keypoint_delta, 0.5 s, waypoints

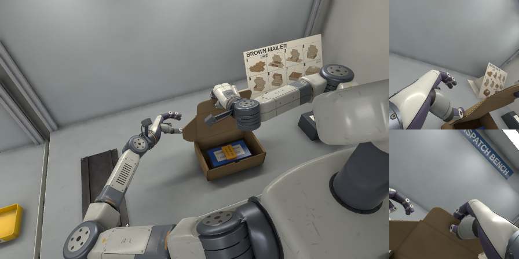R 46 591 670, -17 84 51, -27 -54 80, 0, tips 15 42 124, 23 55 125, 6 55 126, -10 42 56, -22 42 50. L -91 690 670, 88 35 32, 34 0 -94, 58, tips 14 -12 124, 24 -85 126, 7 -84 125, -10 -40 66, -21 -39 60. Base. Camera 868, -4 74 68, 100 5 0

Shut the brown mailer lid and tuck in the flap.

R499502502501500499501500499t503521491i499489496m499486492r500500500l501499501 L542500477492500533496497498t500491501i500510500m500510500r500500499l500500500 B500500500
